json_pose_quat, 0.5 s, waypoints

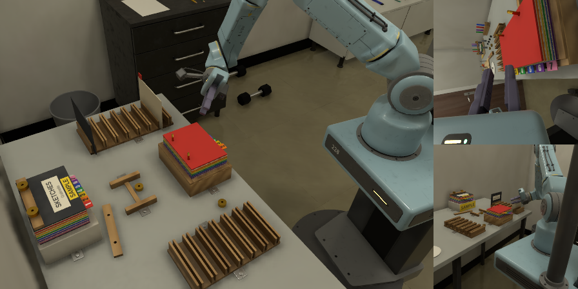R 496 -239 897, 58 73 -35, 11 -50 -86, 19. Base. Camera 806 508 1507, -32 -67 -67, -92 39 5
{"arm": {"position": [0.496, -0.239, 0.897], "rotation": [0.487, -0.816, 0.106, -0.292], "gripper": 0.019}, "base": [0.000, 0.000, 0.000]}

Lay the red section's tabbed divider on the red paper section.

{"arm": {"position": [0.524, -0.281, 0.910], "rotation": [0.370, -0.888, -0.167, -0.216]}}
